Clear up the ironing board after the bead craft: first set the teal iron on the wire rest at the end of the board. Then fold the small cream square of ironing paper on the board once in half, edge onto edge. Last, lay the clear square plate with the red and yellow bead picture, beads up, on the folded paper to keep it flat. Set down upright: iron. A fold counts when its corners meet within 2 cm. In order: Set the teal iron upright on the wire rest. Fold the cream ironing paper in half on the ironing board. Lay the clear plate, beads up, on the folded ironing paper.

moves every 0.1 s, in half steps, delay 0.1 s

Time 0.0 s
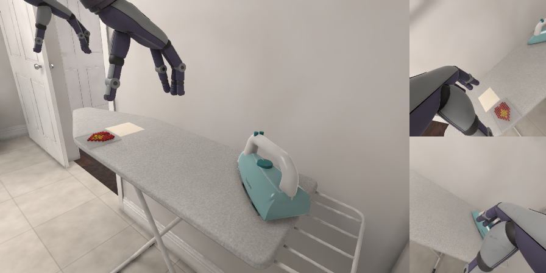C523 R470523360500600499575501567105t516488636i528615637m506616638r482616634 L397511428500600500425500434106t517512636i528385637m505384638r482384634

hold
R525506502505504502500t500506501i499494501m500494500r501494500
R566516505512512508500t500511501i499489501m500488500r501488500
R591524507518518510500t500511501i499487500m500488500r501488500
R598524508519518509500t500510500i499490500m500489500r501489500
R597524506519518509500t500506501i500499500m500499500r500496500
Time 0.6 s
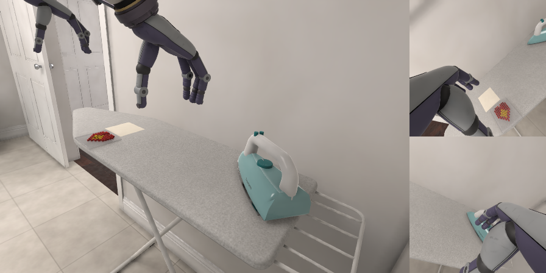C523 R487527362494599511581499558085t517500637i527601638m505603638r484603634 L397511428501600500425501434106t517512636i528385637m506384638r482384634

R597526506519518509500t501521500i499491501m500494500r500497500
R597524506519518509500t500500499i500501500m500499500
R596524507519518509500t500511500i500493500m500495500
R597526506519520509500t499492499i500502499m500499500r500499500
R596524507519520507500
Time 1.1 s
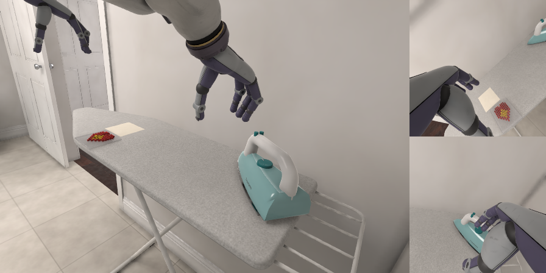C523 R513534365488595530590498543068t517512637i527596639m505598638r484600634 L397511428501600500425501434106t517512636i528385637m505384638r482384634

R598524508519518507500m500501500
R596526507519518509500
R596526507519518509500
R594526508519518509500
R571520505514514507500
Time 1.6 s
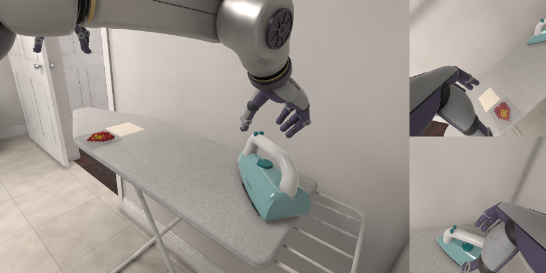C523 R539541368486586549596500527077t516505637i527599638m505599638r484599634 L397511428501600500425501434106t517512636i528385637m506384638r482384634

R529508502
hold
hold
R500498500
hold
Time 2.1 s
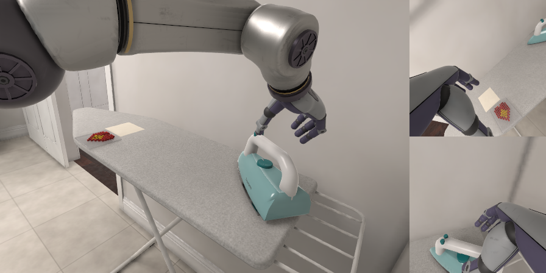C523 R543542368487585551597500524077t516505637i527599638m506599638r484599634 L397511428500600500425500434106t517512636i528385637m505384638r482384634

R501504502t501505500i500497500m500497500r500497500
R501524513t501506500i499491500m500495500r501491500
R503544525t500506500i500495500m500495500r500495500
R502554530t500505500i500495500m500495500r500495500
R500554529t500504500i500496500m500495500r500496500
R495550528t500504500i500497500m500499500
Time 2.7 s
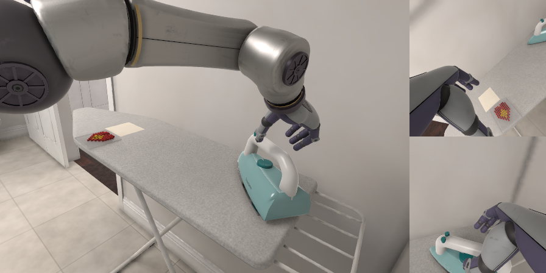C523 R544551373487585551597500525063t517512637i526591638m505592638r485592634 L397511428500600500425500434106t517512636i528385637m506384638r482384634

R493544527t501514499i499492499m500496499
R495534522t500504500i500497500m500498500
R496526515t500497500i500501500
R499512507
hold
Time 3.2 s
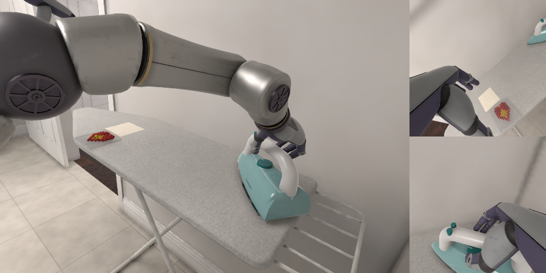C523 R542561379487585551597500524054t517517636i526587638m505589638r485589634 L397511428500600500425500434106t517512636i528385637m506384638r482384634

R500500500
hold
Rt500504500i500497500m500496500r500497500
Rt500505500i500495500m500495500r500495500
Rt500505500m500495500r500495500
Rt500504500i500495500m500495500r500495500
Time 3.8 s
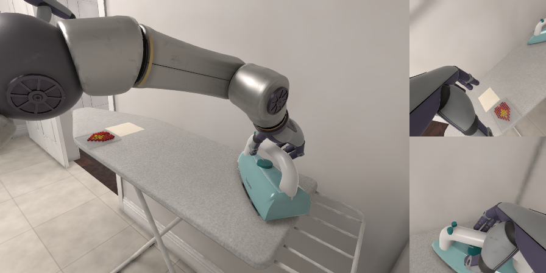C523 R542561379487585551597500524050t517518636i526585638m505585638r485586634 L397511428500600500425500434106t517512636i528385637m505384638r482384634

Rt500504500i500495500m500495500r500495500
Ri500495500m500495500r500494500
Rt500503500i500495500m500495500r500494500
Rt500503500i500496500m500495500r501494500
Rt500504500i500496500m500495500r501494500
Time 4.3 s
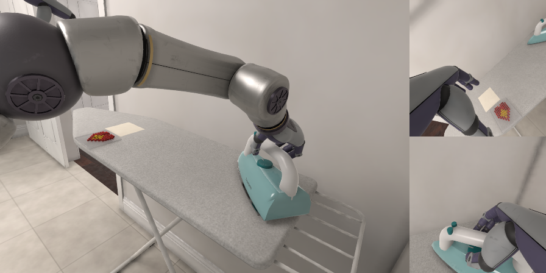C523 R542561379487585551597500524038t517523637i525578638m506577638r486577634 L397511428500600500425500434106t517512636i528385637m505384638r482384634

Ri500496500m500495500r501494500
Rt500504500i500496500m500495500r501494500
Rt499504500i500496500m500495500r501494500
Rt499504500i500495500m500495500r501494500
Rt500504500i500501500m500495500r501494500
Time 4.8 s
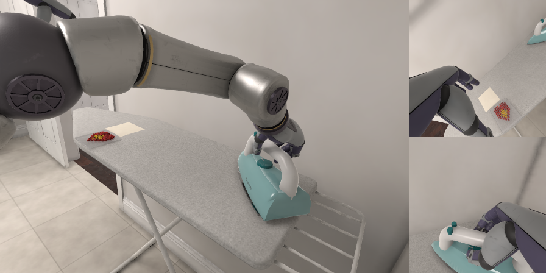C523 R542561379487585551597500524026t517528637i524573638m505569638r487568634 L397511428500600500425500434106t517512636i528385637m506384638r482384634

Rt500504500i500501500m500495500r501494500
Rt500504500m500495500r501494500
Rt500504500m500495500r501494500
Rt500504500m500497500
Rt500505500m500500499r500499499
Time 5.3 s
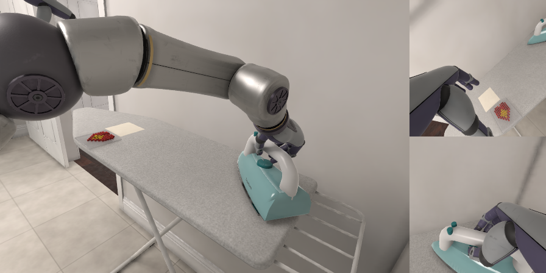C523 R542561379487585551597500524017t517534637i524573638m506563639r488559634 L397511428500600500425500434106t517512636i528385637m505384638r482384634

Rt500505500
Rt501508498i499494499m500495498r500503499
Rt503523491i499485495m500489496
Rt505536482i498477491m500485493r500501500
Rt505537481i498477491r500495498
Rm500487494
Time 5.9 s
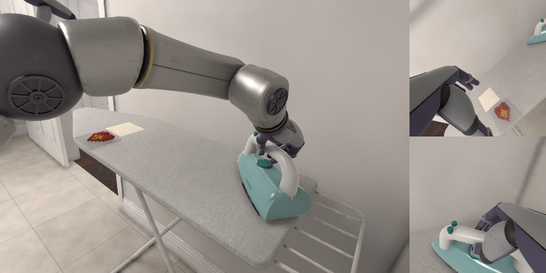C523 R542562379487585551597501525008t517540635i524570637m505560637r487561633 L397511428500600500425500434106t517512636i528385637m505384638r482384634

Ri498477491
Rr500498499
hold
hold
R502468499
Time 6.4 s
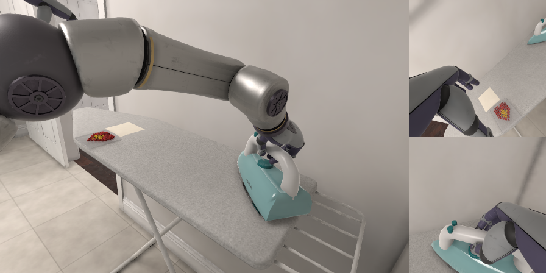C523 R542562379487585551597500524007t516541635i524570637m505560638r488557632 L397511428500600500425500434106t517512636i528385637m506384638r482384634

R503448497500504500500
R508444483502512499500
R516454468502522499500
R528470454500530500500
R534482445499534498500
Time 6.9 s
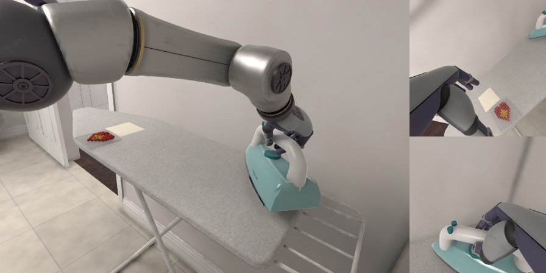C523 R546552373494585553600501510007t516541635i524570637m505560638r488556632 L397511428500600500425500434106t517512636i528385637m505384638r482384634

R536492444499536498500
R532492446500536500500
R535494447500536500500
R536494449500538500500
R538492452499538498500
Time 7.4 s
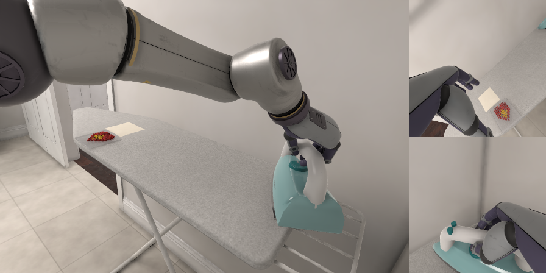C523 R557552359512585551597501476007t515542635i524570637m506560638r488556632 L397511428500600500425500434106t517512636i528385637m505384638r482384634

R540492453499538498500
R541492455500538500500
R539494456500536500500
R533500461499536498500
R527508468499532498500
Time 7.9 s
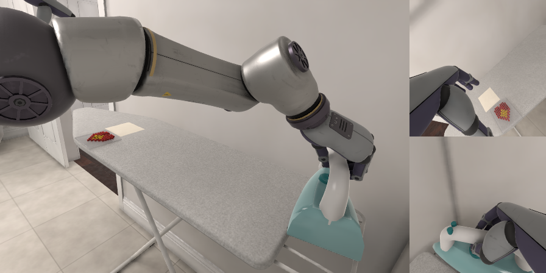C523 R568552347529585544583501444007t515542635i524570637m506560638r488556632 L397511428500600500425500434106t517512636i528385637m505384638r482384634

R520520480500518500500t507533484m500486493
R510532489500506500500
R504540494
R499538498
R497530499
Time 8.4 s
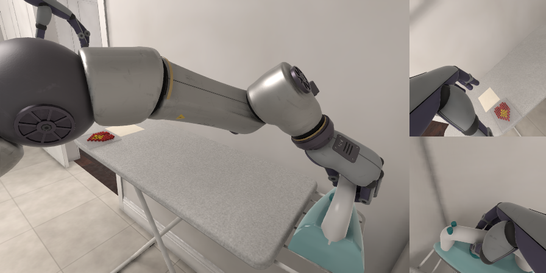C523 R572563344533585542578500438007t516541635i524570637m506559638r488556631 L397511428500600500425500434106t517512636i528385637m505384638r482384634

R497520499
R497506499
hold
hold
hold
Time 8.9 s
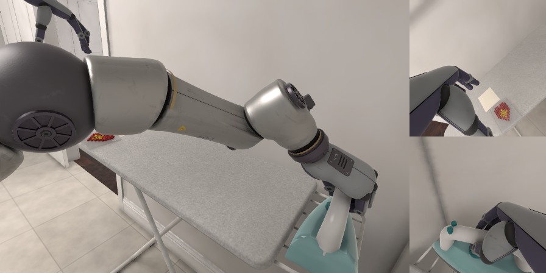C523 R571566344533585542578500438006t516541635i524570637m505559638r488556631 L397511428500600500425500434106t517512636i528385637m505384638r482384634

hold
R499500498t505526489i499482494m500490495
Rt502509497i500494498m500497498
Rt500499500i500501500m500501500r500501500
Rt500499500i500502500m500501500r500502500
Rt500499500i500502500m500502500r500502500
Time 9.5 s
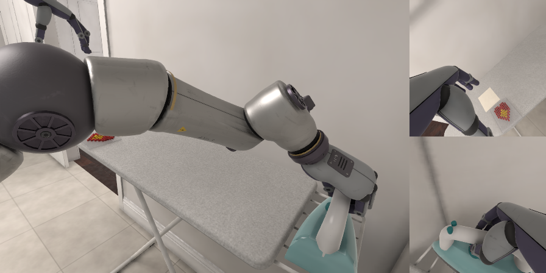C523 R572566344533585542578500438011t516538636i524572638m506561638r488557632 L397511428500600500425500434106t517512636i528385637m506384638r482384634

Rt501499500i500502500m500502500r500503500
Rt501495500i501505500m500507499r499506500
Rt501487500i501512500m500515499r498520501
Rt501480500i501516500m500520499r498524502
Rt500481501i502517501m500520500r499517502
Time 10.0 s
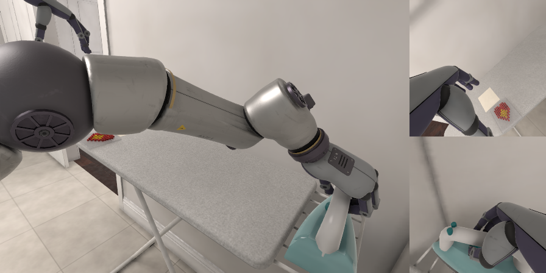C523 R571566344533585542578500438038t516526636i525584638m505577637r486576633 L397511428500600500425500434106t517512636i528385637m506384638r482384634

R500502500i501510500r499513501
Rt500495500i500503500
Rt500499500i500498500m500501500
Ri500496500
Ri500496500
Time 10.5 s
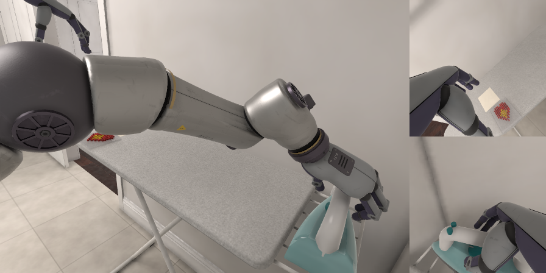C523 R571566344533585542578500438059t516514637i526591638m506589638r485589634 L397511428500600500425500434106t517512636i528385637m505384638r482384634

hold
hold
R491478489 L509520516500514500500
R484456479 L519542531500528500500
R479446474 L521550537500534500500
R478450475 L521550537502534499500
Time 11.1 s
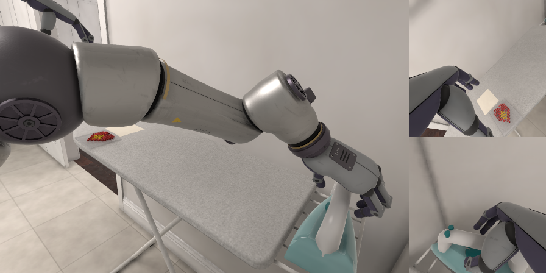C523 R569560341533585542578500438058t516514637i526589638m506589638r485589634 L400517432500600500417500444106t517512636i528385637m506384638r482384634

R471452476 L521548537502534499500
R466458478 L521548537502534499500
R458468480 L521548537502534499500
R450472481 L521548537500534500500
R448476482 L521548537500534500500
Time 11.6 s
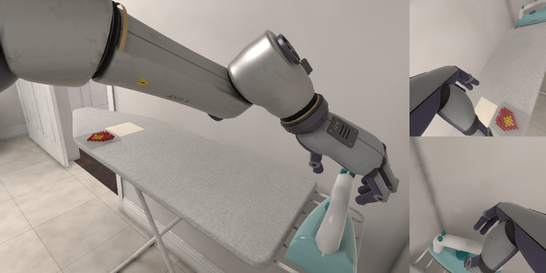C523 R560549335533585542578500438058t516514637i526589638m506589638r485589634 L405530442501600501404501473106t517512636i528385637m505384638r482384634

R449478484 L521550537502534499500
R469486490 L521548537502534499500
R489496496 L521550537500534500500
L521550537500534500500
R500500500 L521548537502534499500
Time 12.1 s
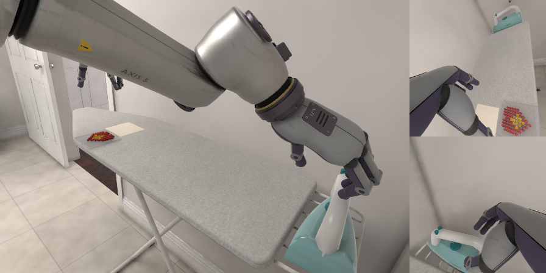C523 R551545332533585541578500438058t516514637i526589638m506589638r485589634 L411543452501600500400501505106t517512636i528385637m506384638r482384634

L521548537502534499500
L521550537500534500500
L521550537500534500500
L521550537500534500500
L521550537502532499500
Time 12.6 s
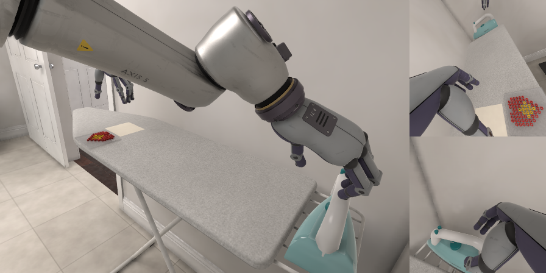C523 R551545332533585541578500438058t516514637i526589638m506589638r485589634 L417556462502600500407501536106t517512636i528385637m506384638r482384634

L521550537502532499500
L521548537500534500500
L520546535500532500500
L512530521500520500500
hold
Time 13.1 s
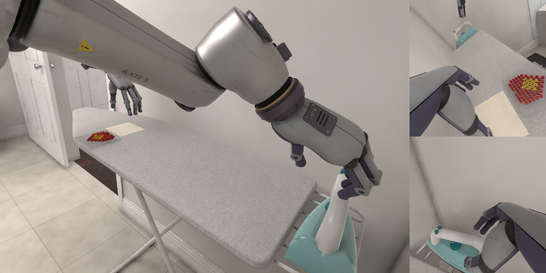C523 R551545332533585541578500438058t516514637i526589638m506589638r485589634 L423569472502600500422501562106t517512636i528385637m505384638r482384634

hold
R500500500
hold
hold
L500524500
L500546500
